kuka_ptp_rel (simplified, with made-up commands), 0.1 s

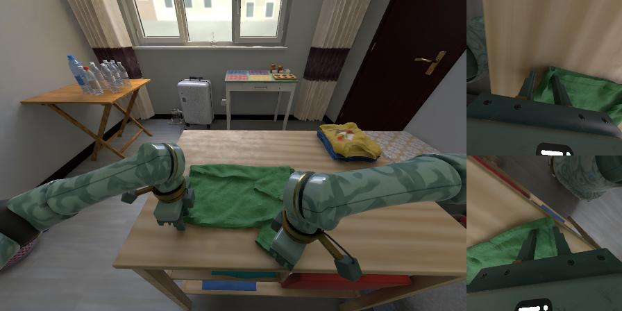R joints 106 38 -96 136 117 -104 83, 379 -123 17, -1 0 -100, -74 67 0, 34. L joints 82 37 -67 121 125 -135 38, 461 139 16, 0 0 -100, 100 0 0, 34. Torso joints 162. Base. Head 0 39. Camera 237 0 424, 78 0 -63, 0 -100 0

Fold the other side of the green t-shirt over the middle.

R: PTP_REL {A1 -0.31, A2 -0.01, A3 -0.12, A4 -0.13, A5 -0.38, A6 0.07, A7 -0.12}
L: PTP_REL {A1 -0.24, A2 -0.04, A3 0.04, A4 -0.16, A5 -0.30, A6 0.08, A7 -0.25}
